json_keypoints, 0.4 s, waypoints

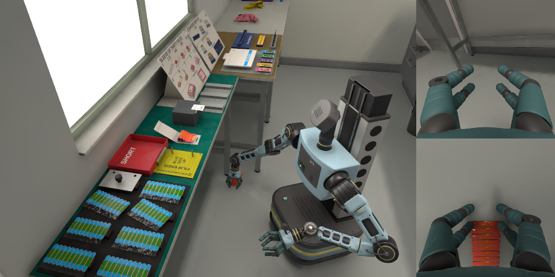R 322 -518 20, 11 17 -98, 85 -53 0, 36, tips 19 -26 131, 19 26 131, -19 30 132, -19 -30 132. L 422 230 379, 95 -7 -30, -13 -98 -17, 40, tips 19 28 131, 19 -28 131, -19 -28 131, -19 28 131. Base. Camera 854 1027 1675, -18 -78 -60, -97 25 -3
{"right": {"points": [308.9, -538.8, 137.3, 297.8, -503.6, 19.8, 345.2, -532.9, 19.8], "thumb": [18.6, -26.2, 131.1], "index": [18.6, 25.7, 131.2], "middle": [-18.6, 29.7, 131.9], "ring": [-18.6, -30.2, 132.0]}, "left": {"points": [307.5, 239.1, 415.1, 417.7, 201.1, 373.9, 425.5, 259.2, 384.3], "thumb": [18.9, 28.0, 131.5], "index": [18.6, -27.7, 131.0], "middle": [-18.6, -28.0, 131.1], "ring": [-18.6, 27.8, 131.0]}, "base": [0.0, 0.0, 0.000]}

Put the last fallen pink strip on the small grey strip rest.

{"right": {"points": [318.5, -521.0, 133.9, 307.8, -484.8, 16.6, 355.5, -514.4, 16.6], "thumb": [18.6, -26.1, 130.6], "index": [18.6, 26.4, 131.2], "middle": [-18.6, 15.3, 129.0], "ring": [-18.6, -14.6, 129.0]}, "left": {"points": [307.7, 238.7, 415.2, 417.9, 200.7, 374.0, 425.8, 258.8, 384.3], "thumb": [18.9, 28.8, 131.0], "index": [18.6, -28.0, 131.5], "middle": [-18.6, -28.0, 131.5], "ring": [-18.6, 27.8, 131.1]}, "base": [0.0, 0.1, 0.000]}
